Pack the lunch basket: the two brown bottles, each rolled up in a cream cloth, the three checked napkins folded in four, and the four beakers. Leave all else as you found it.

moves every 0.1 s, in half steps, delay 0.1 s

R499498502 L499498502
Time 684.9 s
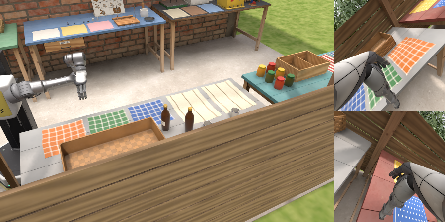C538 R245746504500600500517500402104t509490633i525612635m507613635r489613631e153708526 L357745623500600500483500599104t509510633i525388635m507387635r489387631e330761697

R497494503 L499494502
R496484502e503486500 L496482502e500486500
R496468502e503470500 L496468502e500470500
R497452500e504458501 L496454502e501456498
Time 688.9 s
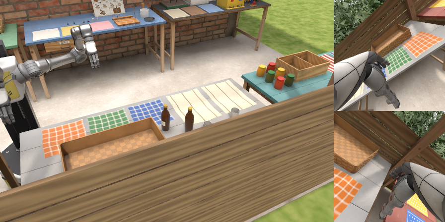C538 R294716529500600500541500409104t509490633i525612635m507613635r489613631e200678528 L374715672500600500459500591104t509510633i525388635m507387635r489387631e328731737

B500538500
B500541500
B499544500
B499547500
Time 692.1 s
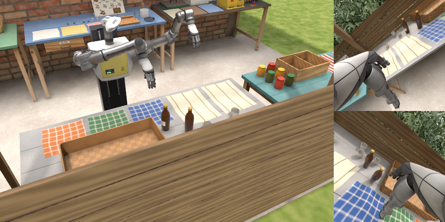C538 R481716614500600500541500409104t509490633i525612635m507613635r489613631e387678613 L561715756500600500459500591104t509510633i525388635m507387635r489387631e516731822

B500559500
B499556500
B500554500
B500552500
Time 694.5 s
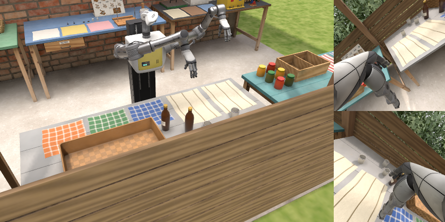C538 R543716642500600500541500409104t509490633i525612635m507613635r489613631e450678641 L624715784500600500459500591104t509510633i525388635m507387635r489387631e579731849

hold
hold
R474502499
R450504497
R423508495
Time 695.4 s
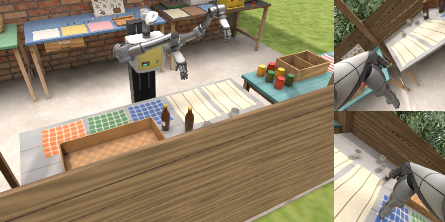C538 R522719640501600499541499409104t509490633i525612635m507613635r489613631e427680633 L624715784500600500460500591104t509510633i525388635m507387635r489387631e579731849

R397512494
R397512494
R396512493
R396512493
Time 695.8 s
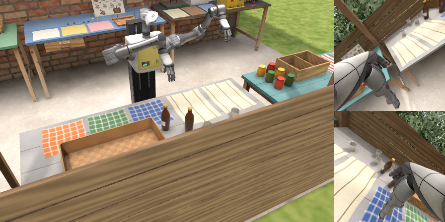C538 R502722639501600500541499409104t509490633i525612635m507613635r489613631e407682632 L624715784500600500460500591104t509510633i525388635m507387635r489387631e579731849

R396512493
R396512493
R396512493
R397512494
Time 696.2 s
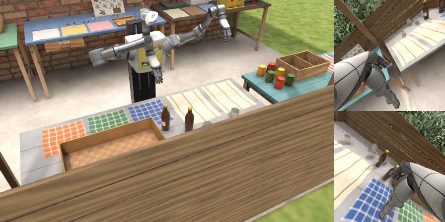C538 R481724637500600500541499409104t509490633i525612635m507613635r489613631e384685635 L624715784500600500460500591104t509510633i525388635m507387635r489387631e579731849

R397514494
R397512492
R397512492
R399512493
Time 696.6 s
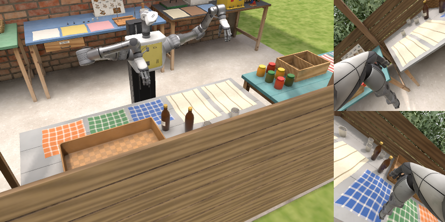C538 R460727635500600500541500409104t509490633i525612635m507613635r489613631e361689646 L624715784500600500460500591104t509510633i525388635m507387635r489387631e579731849

R402514496
R417510496
R442506498500500500500
R470502498
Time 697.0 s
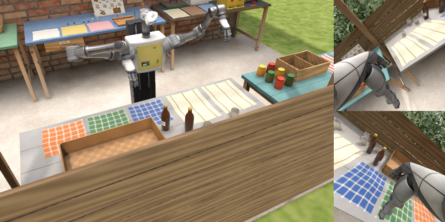C538 R442730634500600500541500409104t509490633i525612635m507613635r489613631e343689661 L624715784500600500460500591104t509510633i525388635m507387635r489387631e579731849

hold
hold
hold
hold
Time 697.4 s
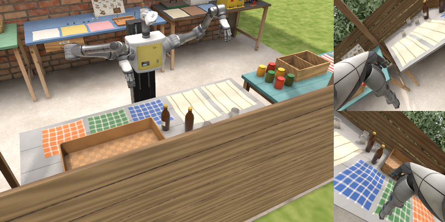C538 R440730634500600500541500409104t509490633i525612635m507613635r489613631e342689663 L624715784500600500460500591104t509510633i525388635m507387635r489387631e579731849

hold
hold
R496498502
hold
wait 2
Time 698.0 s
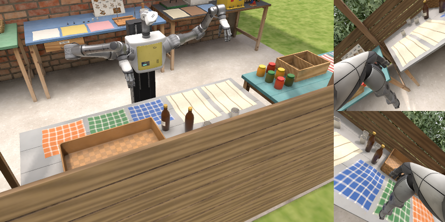C538 R439730634500600500541500409104t509490633i525612635m507613635r489613631e342689663 L624715784500600500460500591104t509510633i525388635m507387635r489387631e579731849

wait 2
L500498494500502497500
L504496483499506492500
L510494467499512486500
L514492452500518479500
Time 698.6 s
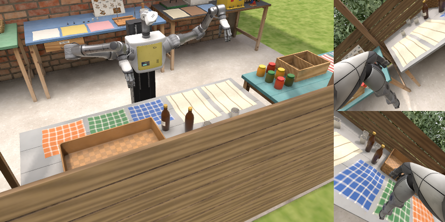C538 R439730634500600500541500409104t509490633i525612635m507613635r489613631e342689663 L625715781503600500462501593104t509510633i525388635m507387635r489387631e581731848

L519490437499522473500
L520488423498526465500
L519482409498532459500
L514478397498534456500
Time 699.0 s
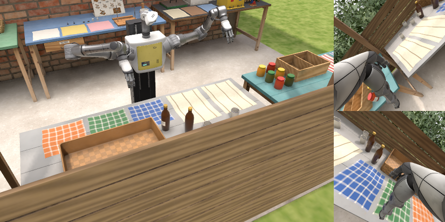C538 R439730634500600500541500409104t509490633i525612635m507613635r489613631e342689663 L630713767524597497479508598104t509510633i525388635m507387635r489387631e587729842

L510476388497536453500
L506476385497534451500e536490457
L500476385497532453500e538492451
Re498502499 L494480390495526459500e537492450
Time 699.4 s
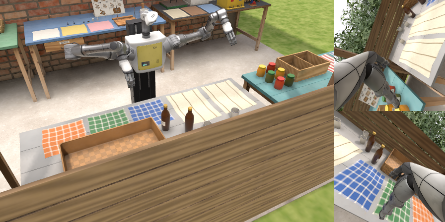C538 R439730634500600500541500409104t509490633i525612635m507613635r489613631e342689663 L634708743552585488506510599104t509510633i525388635m507387635r489387631e595726833

Re503502497 L490482394494520466500e534492450
L486486402493516471500e531494448
Re501502498 L482490406494512476500e532494446
L480492409493508481500e532492446
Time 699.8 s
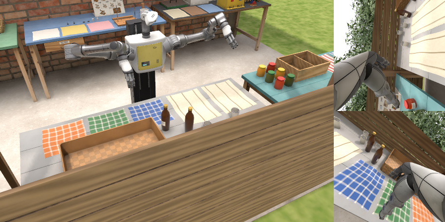C538 R439730634500600500541500409104t509490633i525612635m507613635r489613631e342690663 L633704722567571478522509597104t509510633i525388635m507387635r489387631e602724822

Re500494503 L475490411491506482500e528490445
L471488413490506481500e525486448
L464484415488506480500e523480448
L458480417488508480500e522480446
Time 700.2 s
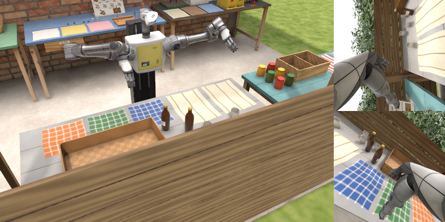C538 R439730634500600500541500409104t509490633i525612635m507613635r489613631e342689663 L628702703575560472527511596104t509510633i525388635m507387635r489387631e607720811

L453478419488510477500e518472447
L448476425487510476500e515468455
L445476432487512476500e511466459
L441474440488514474500e508464462
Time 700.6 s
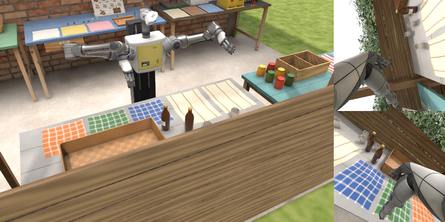C538 R439730634500600500541500409104t509490633i525612635m507613635r489613631e342689663 L619697686582545464534513593104t509510633i525388635m507387635r489387631e610713802

L439476446488514474500e506460468
L438476453488514474500e503458474
L437480463488516474500e498458480
L438482471489518475500e495460488
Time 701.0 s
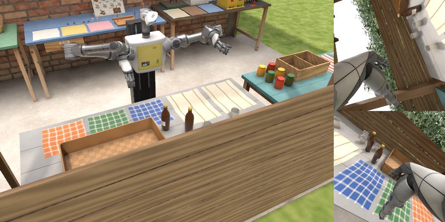C538 R439730634500600500541500409104t509490633i525612635m507613635r489613631e342689663 L608692675585526454545512589104t509510633i525388635m507387635r489387631e611703796

L438484477488520477500e492460494
L434480479488524474500e494466495
L420474471485536469500e498478490
L394468461481552458500e504494477
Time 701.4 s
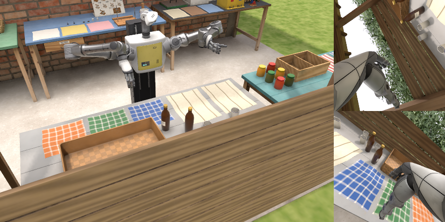C538 R439730634500600500541500409104t509490633i525612635m507613635r489613631e342689664 L594687669580506440559510580104t509510633i525388635m507387635r489387631e609696795

L366472455483566446500e511506459
L345488458487572434500e515510445
L334510470492572423500e516510438
L338536484494570411500e513508432
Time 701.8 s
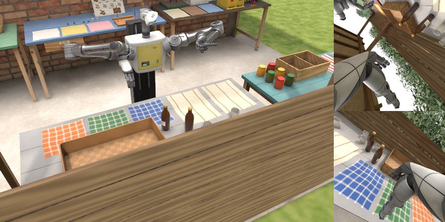C538 R439730634500600500541500409104t509490633i525612635m507613635r489613631e342689663 L565682659542473413587486547104t509510633i525388635m507387635r489387631e612698786

L354558497494564401500e509500434
L377578506494556393500
L404590511490548387500
L433594511489544386500
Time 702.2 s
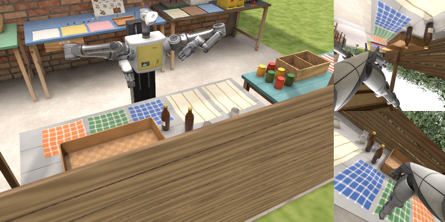C538 R439730634500600500541500409104t509490633i525612635m507613635r489613631e342689664 L535695658478462410568428514104t509510633i525388635m507387635r489387631e613696774

L464592509486538386500
L493586505485532388500
L518578497485526391500
L540564490485520393500
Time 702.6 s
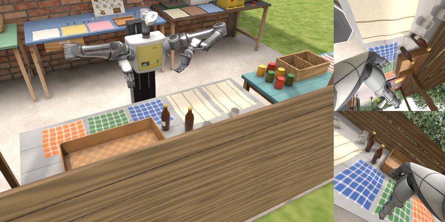C538 R439730634500600500541500409104t509490633i525612635m507613635r489613631e342689664 L527715660435489425499401515104t509510633i525388635m507387635r489387631e612691767

L555550484487516400500
L566534480488512406500e488470474
L572518477490508413500
L575504477492502420500
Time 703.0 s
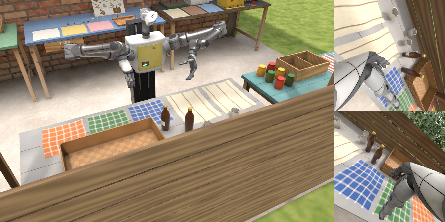C538 R439730634500600500541500409104t509490633i525612635m507613635r489613631e342689664 L539727657433530432438427528104t509510633i525388635m507387635r489387631e610686763

L575496477494498427500
L571486478495496435500e490474481
L562478482495496444500
L554474485494494451500
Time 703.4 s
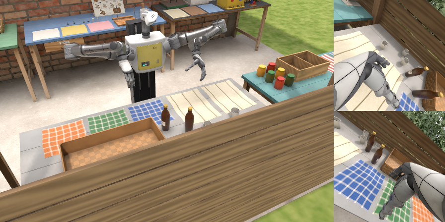C538 R439730634500600500541500409104t509490633i525612635m507613635r489613631e342689664 L556727652455556430411467531104t509510633i525388635m507387635r489387631e608681760

L546474489495494459500
L539476491496494468500
L529478493497494476500
L521484497497496482500
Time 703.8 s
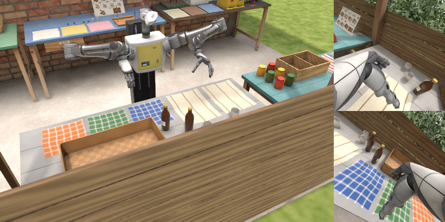C538 R439730634500600500541500409104t509490633i525612635m507613635r489613631e342689664 L566722649474564427404494528104t509510633i525388635m507387635r489387631e607679759

L511490499498498490500
hold
hold
hold
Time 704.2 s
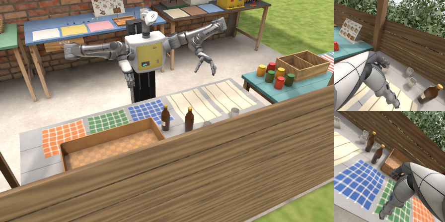C538 R439730634500600500541500409104t509490633i525612635m507613635r489613631e342689664 L568720648479564426404500527104t509510633i525388635m507387635r489387631e607679759

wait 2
L499498504
hold
L499496504
hold
L499498502
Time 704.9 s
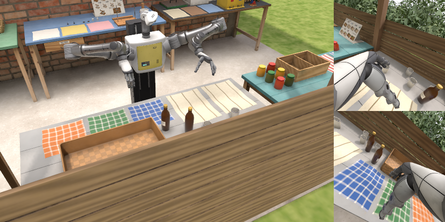C538 R439730634500600500541500409104t509490633i525612635m507613635r489613631e342689664 L568720648479564426404500527104t509510633i525388635m507387635r489387631e607678759

L497500500t500499500i500501500m500501500r500501500
L491510492497498500500t501495501i500505501m500505500r500505500
L483522480494498500500t501494500i500506500e495500462
L472538466490496502500t501495500i500505500m500505500r500505500
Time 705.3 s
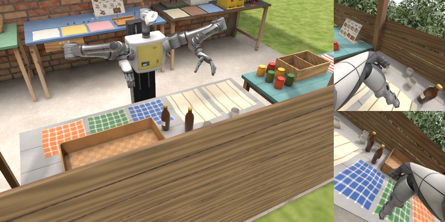C538 R439730634500600500541500409104t509490633i525612635m507613635r489613631e342689664 L567722647479563425404500527100t509507634i525391636m506390635r489390631e607679755

L465548455486496501500t500497500i500501500m500501500r500504500
L462554449485496503500t500487501i500507501m500505500
L464554446485496503500t500499500i500501500m500502500
L466552445486496504500t500502500
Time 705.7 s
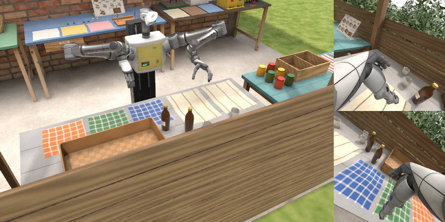C538 R439730634500600500541500409104t509490633i525612635m507613635r489613631e342689664 L560731637480556419403500524084t511497634i525398636m506395635r489395631e604684738

L466550445487496502500
L467548443487494502500
L469548440487496502500e469542419
L471548439490496502500
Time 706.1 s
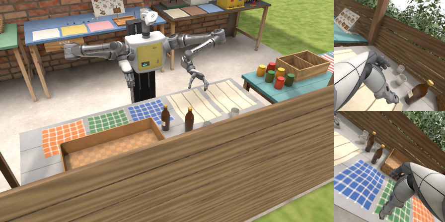C538 R439730634500600500541500409104t509490633i525612635m507613635r489613631e342689664 L553742624482548414402501521091t510502634i525396635m506395635r489395631e599693720

L474546438492496501500
L475544437493498502500
L476544435493498502500
L476542435
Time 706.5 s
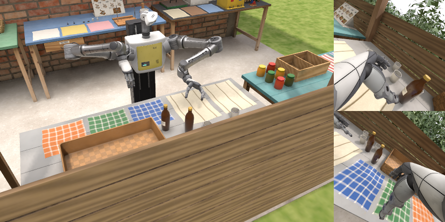C538 R439730634500600500541500409104t509490633i525612635m507613635r489613631e342689664 L548751611483543411402500520091t510502634i525396635m506395635r489395631e592702707

L476540435497498500500
L479538432497500500500
L480538431
L484536429
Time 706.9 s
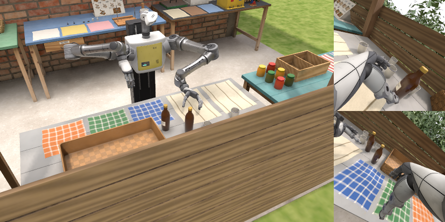C538 R439730634500600500541500409104t509490633i525612635m507613635r489613631e342689664 L543760596483541410402500519091t510502634i525396635m506395635r489395631e584710697

L487534429
L488532427
L490528428
L493522440e447514466
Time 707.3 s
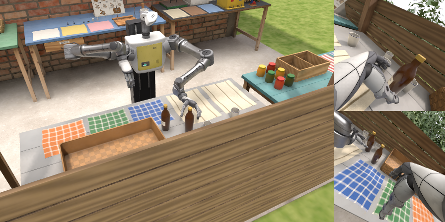C538 R439730634500600500541500409104t509490633i525612635m507613635r489613631e342689664 L539768581483541410402500519091t510502634i525396635m506395635r489395631e574718689

L496514458e454494471
L500504479e470490480
hold
hold
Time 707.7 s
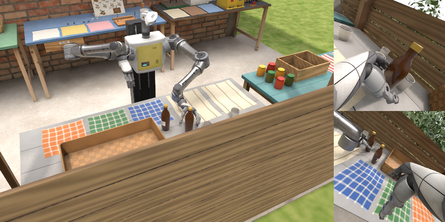C538 R439730634500600500541500409104t509490633i525612635m507613635r489613631e342689664 L538771572483541410402500519091t510502634i525396635m506395635r489395631e568716685

hold
hold
hold
L503496503
hold
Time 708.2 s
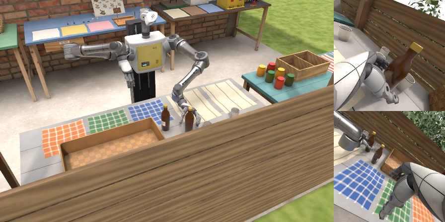C538 R439730634500600500541500409104t509490633i525612635m507613635r489613631e342689664 L538771573483541410402500519091t510502634i525396635m506395635r489395631e568716685

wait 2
Lt500498500i500503500m500503500r500503500
L502498501t501496500i500505500m500505500r500505500
Li500505500m500505500r500505500
Lt501497500i500505500m500505500r500505500
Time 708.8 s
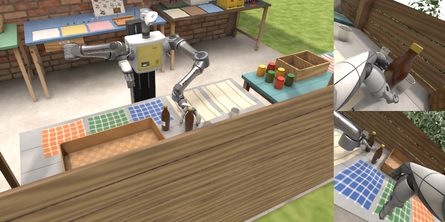C538 R439730634500600500541500409104t509490633i525612635m507613635r489613631e342689664 L539771572483541410402500519084t510499634i525399635m506399635r489399631e568716685

Lt501496500i500505500m500505500r500505500
Li500505500m500505500r500505500
Lt501496500i500505500m500505500r500505500
Lt501496500i500505500m500505500r500505500
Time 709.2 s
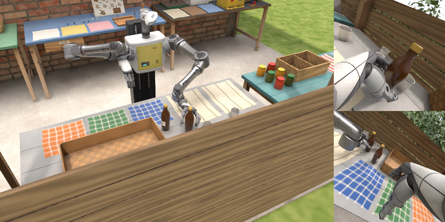C538 R439730634500600500541500409104t509490633i525612635m507613635r489613631e342689664 L539771572483541410402500519073t511495634i525406635m506405635r489405631e568716685

Lt501496500i500505500m500505500r500505500
Lt501496500i500505500m500505500r500505500
Lt501496500i500505500m500505500r500505500
Lt501496500i500505500m500505500r500505500
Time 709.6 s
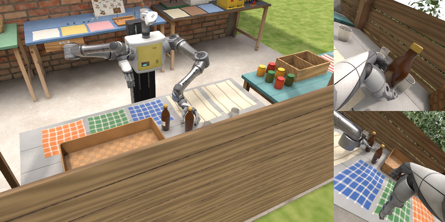C538 R439730634500600500541500409104t509490633i525612635m507613635r489613631e342689664 L539771572483541410402500519062t512490634i525412635m506411635r489411631e568716685

Lt501496500i500505500m500505500r500505500
Lt501495500i500501500m500501500r500505500
Lt500499500r500505500
Lt501488499i500507499m500504499r500501500
Lt502474496i499515498m500508498r500503499
